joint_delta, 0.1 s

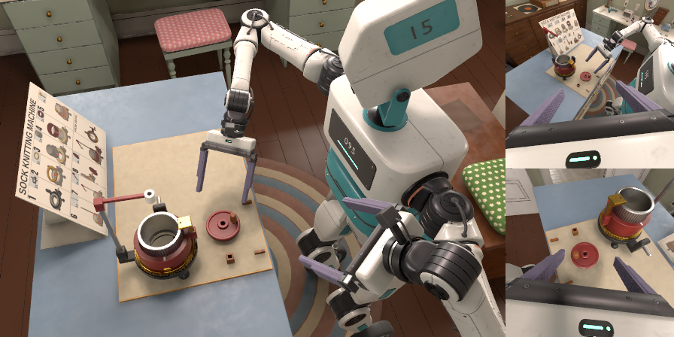R joints 98 70 -101 132 -101 46 16, 438 -139 122, 42 50 -76, 78 -63 1, 122. L joints 91 71 -32 107 -46 97 3, 337 228 431, 22 -74 -64, -86 -45 22, 128. Torso joints 362. Base. Camera 612 559 1161, -22 -57 -79, -93 38 -2

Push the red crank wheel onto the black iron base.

R470508477488515469424500 L493506501506501495495500 T503 B500500500
